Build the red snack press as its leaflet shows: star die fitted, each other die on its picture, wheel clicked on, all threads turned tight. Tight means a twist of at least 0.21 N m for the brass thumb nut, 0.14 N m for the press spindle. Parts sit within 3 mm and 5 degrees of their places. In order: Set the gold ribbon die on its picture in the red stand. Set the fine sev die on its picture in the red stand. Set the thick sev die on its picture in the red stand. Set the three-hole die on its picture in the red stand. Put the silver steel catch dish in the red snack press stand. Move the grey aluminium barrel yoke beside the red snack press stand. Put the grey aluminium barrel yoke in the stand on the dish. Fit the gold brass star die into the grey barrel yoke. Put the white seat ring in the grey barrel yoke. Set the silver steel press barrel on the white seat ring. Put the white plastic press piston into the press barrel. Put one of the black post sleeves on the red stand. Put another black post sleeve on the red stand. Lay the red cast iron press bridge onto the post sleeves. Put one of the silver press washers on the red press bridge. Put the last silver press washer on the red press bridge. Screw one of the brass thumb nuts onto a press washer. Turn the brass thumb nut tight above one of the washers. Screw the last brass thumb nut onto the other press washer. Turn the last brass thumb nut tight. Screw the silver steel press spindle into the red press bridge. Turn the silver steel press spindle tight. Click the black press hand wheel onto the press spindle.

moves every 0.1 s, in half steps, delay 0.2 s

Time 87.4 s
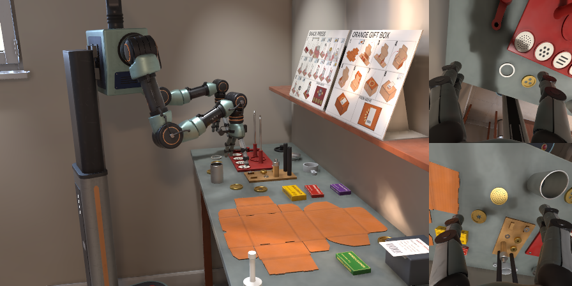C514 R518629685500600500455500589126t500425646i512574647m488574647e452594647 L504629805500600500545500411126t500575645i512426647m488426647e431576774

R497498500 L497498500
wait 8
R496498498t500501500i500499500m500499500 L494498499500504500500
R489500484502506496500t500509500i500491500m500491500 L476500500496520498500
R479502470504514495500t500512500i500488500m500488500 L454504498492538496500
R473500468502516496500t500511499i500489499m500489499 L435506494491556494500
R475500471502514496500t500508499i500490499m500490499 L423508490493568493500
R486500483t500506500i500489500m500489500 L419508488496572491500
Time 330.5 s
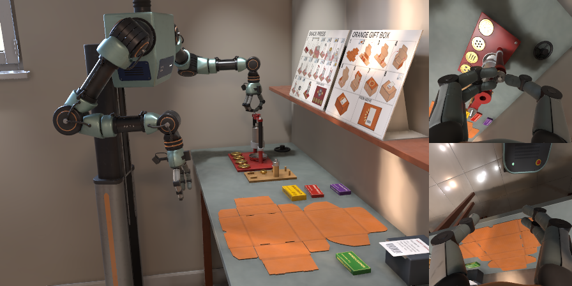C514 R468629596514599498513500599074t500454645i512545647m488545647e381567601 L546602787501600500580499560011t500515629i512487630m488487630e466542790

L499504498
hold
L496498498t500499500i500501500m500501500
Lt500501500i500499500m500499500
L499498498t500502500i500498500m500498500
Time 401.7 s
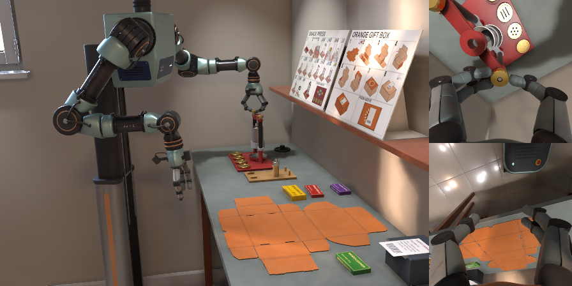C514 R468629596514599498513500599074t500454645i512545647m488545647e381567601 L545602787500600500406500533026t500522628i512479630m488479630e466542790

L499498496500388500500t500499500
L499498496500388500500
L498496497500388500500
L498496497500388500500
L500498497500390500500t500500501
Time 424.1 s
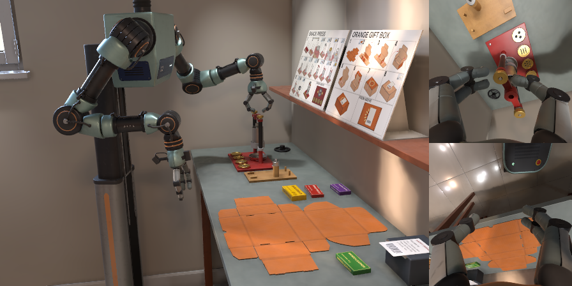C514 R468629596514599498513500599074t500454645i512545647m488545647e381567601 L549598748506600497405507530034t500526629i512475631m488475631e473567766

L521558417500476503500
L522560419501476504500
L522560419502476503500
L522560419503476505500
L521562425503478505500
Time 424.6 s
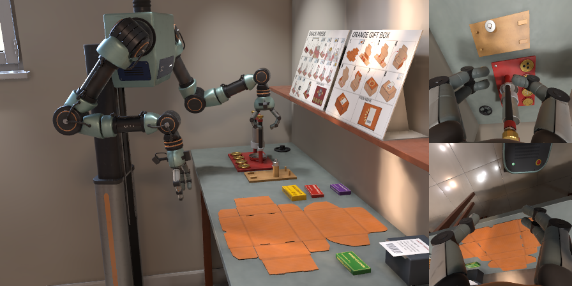C514 R468629596514599498513500599074t500454645i512545647m488545647e381567601 L555614724505600497400505506034t500526629i512475631m488475631e477579734

L519566433503480505500
L513558452502486503500
L506542474501492502500
L500526490
L498510497
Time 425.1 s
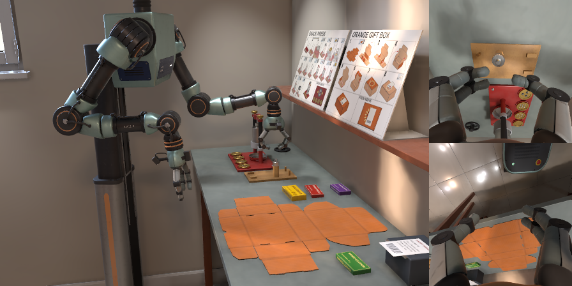C514 R469630595514599498513500599074t500454645i512545647m488545647e381567601 L560631707500600500401500489034t500526629i512475631m488475631e481578717

L497502500
hold
hold
hold
hold
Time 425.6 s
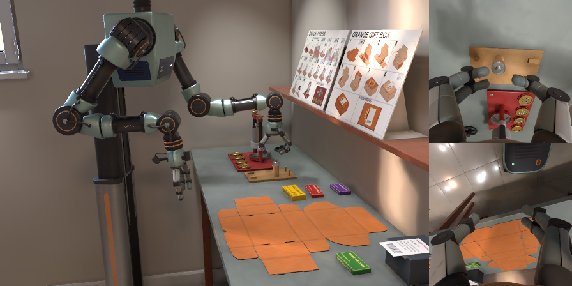C514 R468629595514599498513500599074t500454645i512545647m488545647e381567601 L560634706500600500401500488034t500526629i512475631m488475631e481578717

L500498503
hold
hold
L498498501
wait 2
L498520501
L501544502
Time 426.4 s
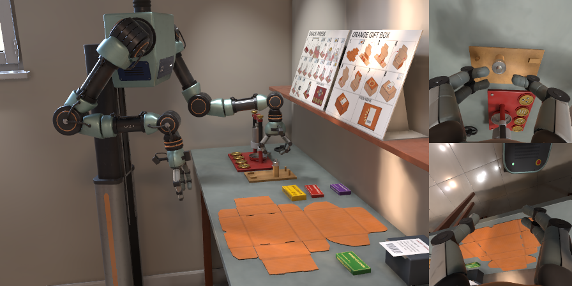C514 R468630595514599498513500599074t500454645i512545647m488545647e381567601 L560634707500600500401500488034t500526629i512475631m488475631e481578717

L498552501
L498544501
L497528500
hold
hold
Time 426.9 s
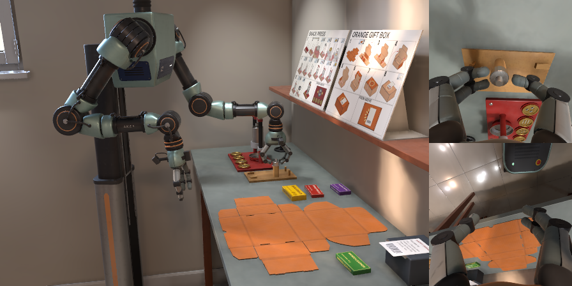C514 R469629595514599498513500599074t500454645i512545647m488545647e381567601 L560645707500600500401500488034t500526629i512475631m488475631e482578717

Lt500495500i500505500m500504500
Lt500494500m500505500
Li500505500m500505500
Li500505500m500505500
Lt500503500i500501500m500501500
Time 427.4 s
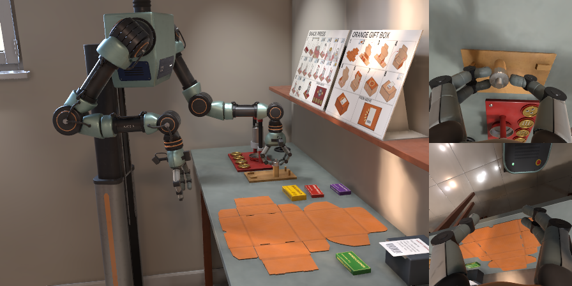C514 R468629595514599498513500599074t500454645i512545647m488545647e381567601 L560645707500600500401500488025t500521629i512479631m488479631e482578717

Lt500499498i500503498m500502498
Lt500495497i500505497m500505497
Lt500492496i500507496m500507496
hold
Lt500492497i500508497m500508498
hold
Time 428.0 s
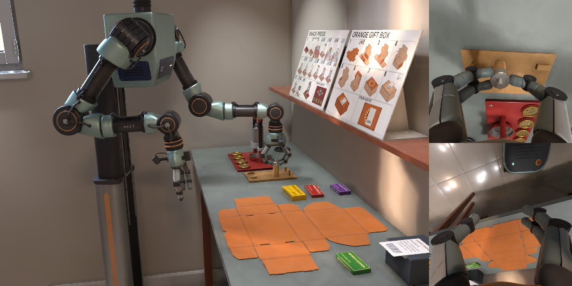C514 R468629595514599498513500599074t500454645i512545647m488545647e381567601 L560646707500600500401500488022t500521628i512481630m488481630e482578717

Lt500492497i500509497m500508497
hold
hold
L498470501
L498444501
L498430501500498500500
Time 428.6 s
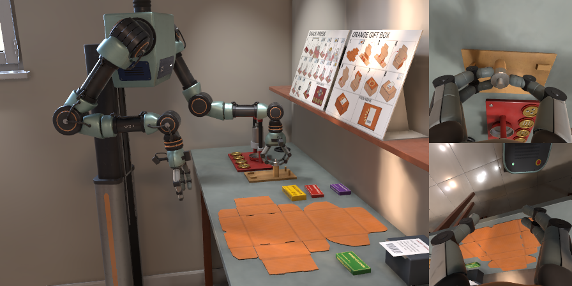C514 R469630595514599498513500599074t500454645i512545647m488545647e381567601 L560643707500600500401500488022t500521629i512482631m488481631e482578717

L496424505500494500500
L497418524500476497500
L499420544499454496500
L500428559498440494500
L498438567497434492500
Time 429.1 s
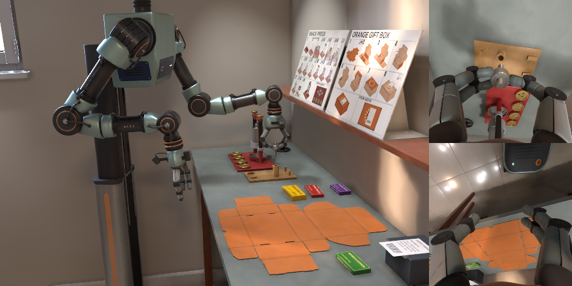C514 R468630595514599499513500599074t500454645i512545647m488545647e381567601 L560623712502600500405502470022t500521629i512482631m488482631e481578721

L498446567495432493500
L497448563494432495500
L497448563495432493500
L497450566495432493500
L497450566493430493500
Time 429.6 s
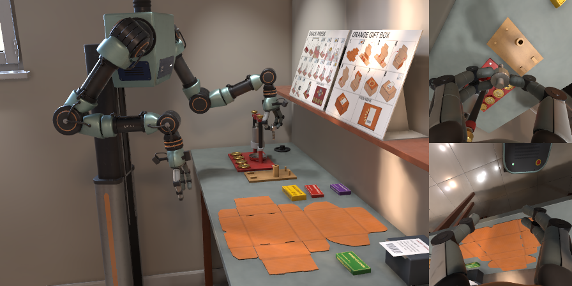C514 R468629596514599498513500599074t500454645i512545647m488545647e381567601 L561608729509600500442505419022t500521629i512482631m488482631e481576740

L497450566492430496500
L496454564492432499500
L496456564493432500500
L491456565494430502500
L489460564495432503500
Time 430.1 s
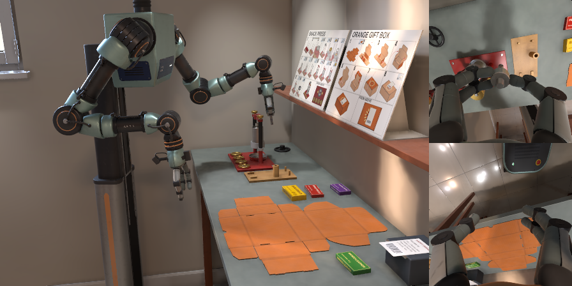C514 R468629596514599498513500599074t500454645i512545647m488545647e381567601 L560595748512599500504500400022t500521629i512482631m488482631e480567761

L481464564495430506500
L473472560496432508500
L464482557497434509500
L456492552496436512500
L460498540498448511500
